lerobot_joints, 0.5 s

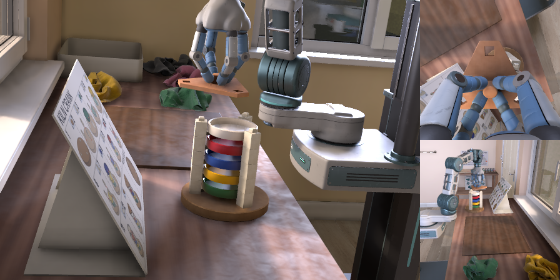R joints 5 -57 12 74 -2 94 -52, 452 282 262, 0 0 -100, -29 96 0, 19, tips 0 -19 157, 20 0 157, 0 19 157, -18 0 157. Torso joints 465. Camera 650 1476 509, -15 -94 -31, -99 13 9
{"j1.pos": 4.6, "j2.pos": -56.8, "j3.pos": 11.8, "j4.pos": 73.9, "j5.pos": -1.9, "j6.pos": 94.4, "j7.pos": -52.5, "grip.pos": 12, "thumb_x.pos": 0.0, "thumb_y.pos": -18.7, "thumb_z.pos": 156.5, "index_x.pos": 19.6, "index_y.pos": 0.0, "index_z.pos": 156.9, "middle_x.pos": 0.0, "middle_y.pos": 19.3, "middle_z.pos": 157.1, "ring_x.pos": -18.4, "ring_y.pos": 0.0, "ring_z.pos": 156.9, "t1.pos": 465.5}

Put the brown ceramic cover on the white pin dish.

{"j1.pos": -3.2, "j2.pos": -56.3, "j3.pos": 15.5, "j4.pos": 71.1, "j5.pos": -2.0, "j6.pos": 93.2, "j7.pos": -40.4, "grip.pos": 2, "thumb_x.pos": 0.0, "thumb_y.pos": -5.8, "thumb_z.pos": 150.0, "index_x.pos": -0.5, "index_y.pos": 0.0, "index_z.pos": 145.6, "middle_x.pos": 0.0, "middle_y.pos": -0.9, "middle_z.pos": 145.7, "ring_x.pos": 1.7, "ring_y.pos": 0.0, "ring_z.pos": 145.5, "t1.pos": 465.5}
